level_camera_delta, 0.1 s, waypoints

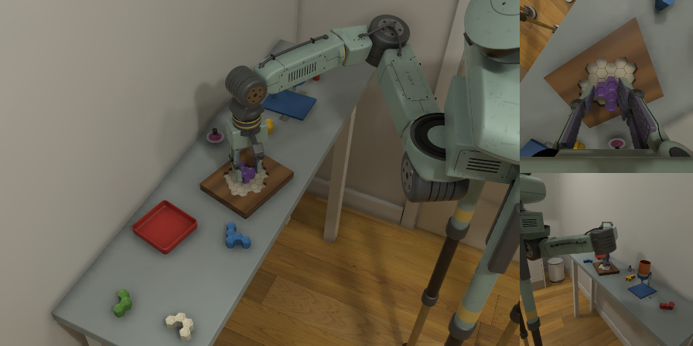R -28 1033 1029, 0 100 1, -94 0 -33, 38. Base. Camera 1091, 0 71 70, 100 0 0

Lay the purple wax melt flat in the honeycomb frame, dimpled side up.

R500506500500499500492 B500500500
